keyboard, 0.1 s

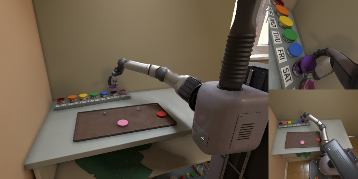R -158 359 1054, 0 100 0, -74 0 67, 52, tips 13 7 104, 20 72 105, 5 72 105, -9 36 47. Base. Camera 461, 0 35 94, 100 0 0

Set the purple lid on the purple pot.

> x15
